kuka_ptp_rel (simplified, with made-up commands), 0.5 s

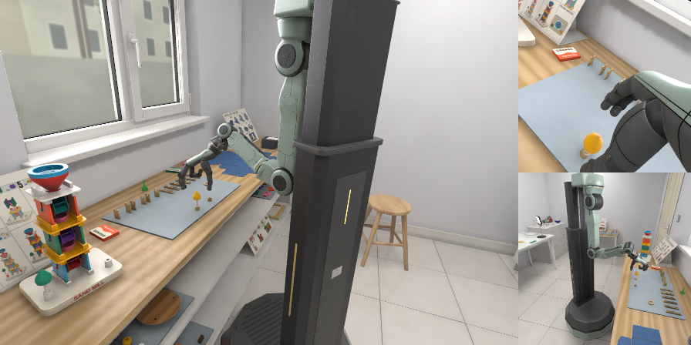R joints -13 -5 122 31 -92 -27, 414 213 120, -18 14 -97, 61 79 0, 89, tips 20 2 149, 31 110 150, 8 110 150, -13 48 80. Torso joints 636. Base. Camera -619 632 595, 76 -55 -35, -57 -82 4

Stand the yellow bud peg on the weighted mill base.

PTP_REL {A1 -0.01, A2 -0.19, A3 -0.65, A4 -0.01, A5 0.72, A6 -0.43}
GRIP(55.2)
SET_thumb({thumb_x 0.1, thumb_y 16.7, thumb_z 0.0})
SET_index({index_x 0.0, index_y -16.9, index_z 0.0})
SET_middle({middle_x 0.0, middle_y -14.2, middle_z 0.0})
